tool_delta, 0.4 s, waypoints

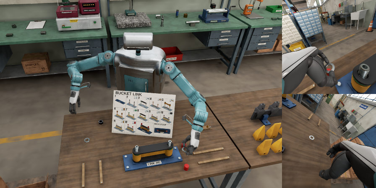R -440 995 1080, 0 100 0, -23 0 -97, 57, tips 15 11 124, 24 83 126, 7 83 125. L 269 997 740, -46 89 -6, -13 0 99, 19, tips 17 -23 107, 18 -68 108, 7 -44 67. Base. Camera 1118, 1 62 79, 100 -2 0

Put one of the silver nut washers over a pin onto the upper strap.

Rt500500500i500500500m500501501 L551534487487500525485t500498499i501506498m500500498 B500500500
